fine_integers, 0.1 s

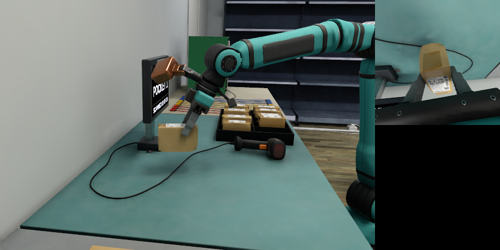R 590 528 963, 38 25 -89, -56 83 0, 51. Camera 143 1335 1219, 46 -85 -26, -88 -48 2
59005,52771,96324,-7824,25647,1874,5132

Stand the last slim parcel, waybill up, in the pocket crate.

54883,47543,97939,-7606,25723,1812,4777
